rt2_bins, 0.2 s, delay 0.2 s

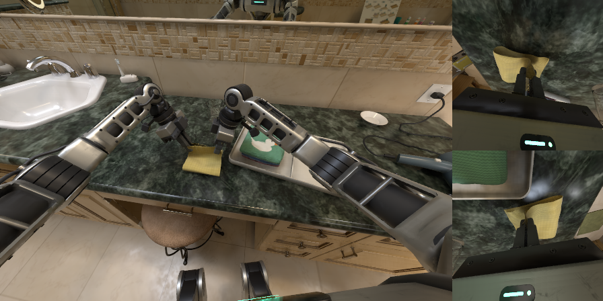R 495 -16 52, -1 31 -95, -98 19 7, 2. L 520 82 51, -20 -43 -88, 95 -30 -7, 9. Base. Head -6 48. Camera 118 -8 463, 67 -7 -74, -10 -99 0

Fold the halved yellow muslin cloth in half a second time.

0 132 127 123 127 129 128 249 131 127 124 128 128 128 237 128 128 128 128 128
